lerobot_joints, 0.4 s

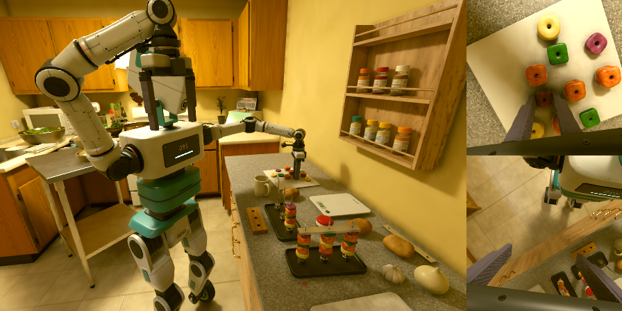R joints 169 24 -128 75 -26 115 -139, 323 -185 1383, 0 0 -100, 0 100 0, 128. L joints 100 70 -110 65 -82 82 -158, 464 582 935, 0 0 -100, -49 87 0, 35. Torso joints 392. Base. Camera 779 -590 1487, -51 79 -33, 84 54 -2
{"right_j1.pos": 169.0, "right_j2.pos": 23.7, "right_j3.pos": -128.0, "right_j4.pos": 74.9, "right_j5.pos": -25.7, "right_j6.pos": 114.9, "right_j7.pos": -139.2, "right_grip.pos": 100, "left_j1.pos": 100.4, "left_j2.pos": 70.4, "left_j3.pos": -110.1, "left_j4.pos": 64.8, "left_j5.pos": -82.4, "left_j6.pos": 82.2, "left_j7.pos": -157.7, "left_grip.pos": 27, "t1.pos": 392.2, "forward.pos": 0.0, "left.pos": 0.0, "turn_left.pos": 0.0}

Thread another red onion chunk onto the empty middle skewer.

{"right_j1.pos": 169.1, "right_j2.pos": 23.8, "right_j3.pos": -128.0, "right_j4.pos": 75.0, "right_j5.pos": -25.7, "right_j6.pos": 114.9, "right_j7.pos": -139.2, "right_grip.pos": 100, "left_j1.pos": 102.2, "left_j2.pos": 70.7, "left_j3.pos": -109.4, "left_j4.pos": 65.1, "left_j5.pos": -83.1, "left_j6.pos": 84.6, "left_j7.pos": -157.5, "left_grip.pos": 23, "t1.pos": 392.2, "forward.pos": 0.0, "left.pos": 0.0, "turn_left.pos": 0.0}
